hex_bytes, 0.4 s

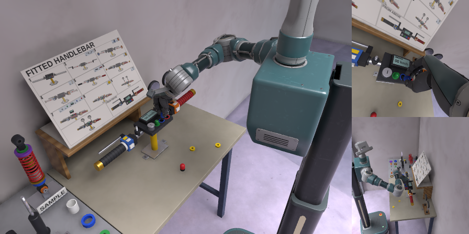R -76 697 911, 0 100 0, -55 0 84, 8, tips 15 35 125, 24 58 125, 7 58 126, -10 42 56, -22 42 51. Base. Camera 924, -2 62 78, 100 3 0

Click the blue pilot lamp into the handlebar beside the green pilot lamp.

80787A87F7FA7FB82CFFF800800800800800800800800800800800800800800800800800800
